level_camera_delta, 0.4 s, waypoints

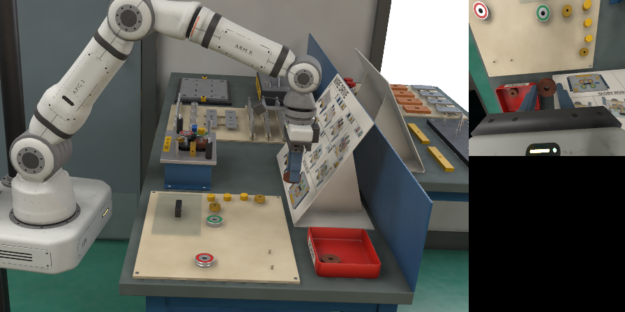R 164 545 1245, 0 100 0, -3 0 100, 38. Base. Camera 685, 2 38 92, 100 -6 0

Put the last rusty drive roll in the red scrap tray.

R564532430500500499462 B500500500
